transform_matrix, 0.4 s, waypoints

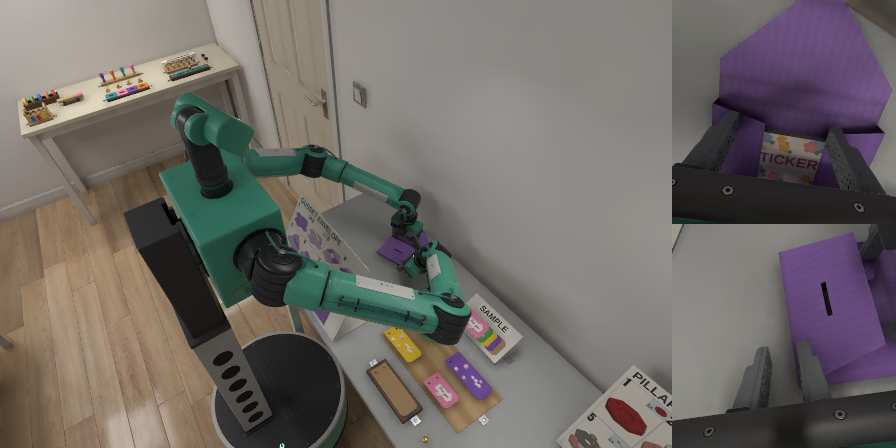R 556 -122 37, -13 62 -77, 95 30 9, 24. L 642 -30 24, -1 2 -100, 30 -95 -3, 80. Base. Camera -78 -850 1234, 33 62 -71, 84 -53 -8
right matrix: -0.288 0.949 -0.128 0.556 0.723 0.303 0.621 -0.122 0.629 0.086 -0.773 0.037; gripper: 0.024
left matrix: 0.955 0.298 -0.011 0.642 0.298 -0.954 0.024 -0.030 -0.003 -0.026 -1.000 0.024; gripper: 0.080
base: 0.000 0.000 0.000

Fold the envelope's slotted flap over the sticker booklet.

right matrix: -0.204 0.954 -0.221 0.571 0.750 0.297 0.590 -0.117 0.629 -0.046 -0.776 0.033
left matrix: 0.955 0.295 -0.009 0.641 0.295 -0.955 0.008 -0.029 -0.007 -0.010 -1.000 0.015
